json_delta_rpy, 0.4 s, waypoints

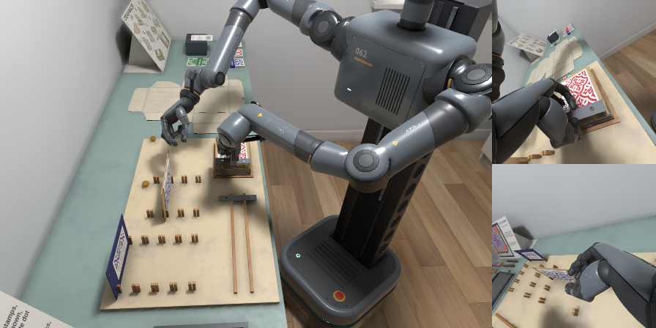R 539 -353 155, 28 81 -51, 83 -47 -29, 14, tips 17 31 124, 25 62 125, 6 63 124, -13 40 67. L 405 -261 68, -2 1 -100, 37 93 0, 7, tips 17 -29 108, 25 -60 110, 6 -45 64, -14 -42 57. Base. Camera 924 459 814, -48 -59 -65, -80 60 3

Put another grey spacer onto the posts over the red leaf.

{"right": {"position": {"x": 52.7, "y": 21.4, "z": -0.1}, "rotation": {"roll": -1.0, "pitch": -19.1, "yaw": -5.8}, "thumb": {"thumb_x": 0.1, "thumb_y": -0.2, "thumb_z": 0.0}, "index": {"index_x": 0.1, "index_y": 0.0, "index_z": 0.0}, "middle": {"middle_x": 0.0, "middle_y": -0.4, "middle_z": 0.1}, "ring": {"ring_x": -0.2, "ring_y": 0.0, "ring_z": -0.5}}, "left": {"position": {"x": 0.1, "y": 0.1, "z": -0.2}, "grip": 0.00, "thumb": {"thumb_x": 1.2, "thumb_y": -6.0, "thumb_z": -2.3}, "index": {"index_x": 0.0, "index_y": 4.9, "index_z": -1.7}, "middle": {"middle_x": 0.0, "middle_y": 0.0, "middle_z": 0.4}, "ring": {"ring_x": 0.1, "ring_y": -0.1, "ring_z": 0.5}}}
